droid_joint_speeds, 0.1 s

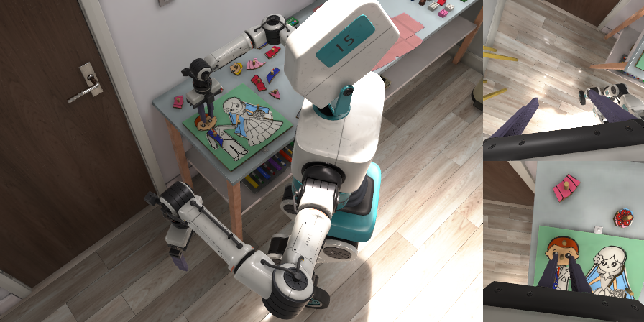R joints 86 33 -97 82 -92 81 -98, 531 -183 53, 1 0 -100, -54 -84 0, 27. L joints -3 112 16 113 116 -93 27, 349 405 266, 0 0 -100, 0 -100 0, 128. Torso joints 307. Base. Camera 84 754 1304, 17 -52 -84, -96 -28 -2

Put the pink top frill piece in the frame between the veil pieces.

[0.01, 0.49, 0.01, 0.31, -0.03, -0.01, 0.22, 0.79, 0.01, 0.00, 0.00, 0.01, 0.00, 0.00, 0.01, 0.00, 0.000, 0.000, 0.000, 0.00]
